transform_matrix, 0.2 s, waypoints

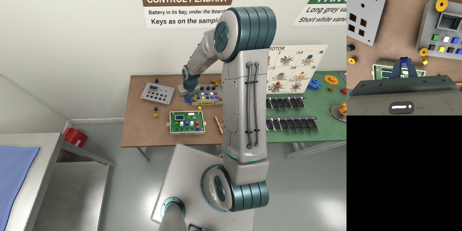R 467 254 91, 0 0 -100, 58 -82 0, 15. Base. Camera -15 172 785, 45 16 -88, 33 -94 0
matrix: 0.816 0.578 0.002 0.467 0.578 -0.816 -0.001 0.254 0.001 0.001 -1.000 0.091; gripper: 0.015
base: 0.000 0.000 0.000

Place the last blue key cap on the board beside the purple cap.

matrix: 0.859 0.512 0.001 0.414 0.512 -0.859 -0.001 0.224 0.001 0.002 -1.000 0.091; gripper: 0.012
